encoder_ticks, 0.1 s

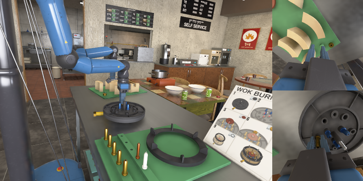R joints -13 6 84 0 -89 22, 460 -129 887, 1 0 -100, -15 -99 0, 22. L joints 1 13 88 0 -101 -41, 514 221 962, 0 0 -100, -64 -77 0, 23. Torso joints 845. Base. Camera 92 -998 1226, 45 85 -27, 89 -45 7
1901,2111,3000,2045,1038,2295,22,2055,2192,3049,2046,903,1584,23,845,0,0,2048

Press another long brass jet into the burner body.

1900,2107,3015,2044,1025,2295,28,2055,2191,3050,2046,903,1584,23,845,0,0,2048
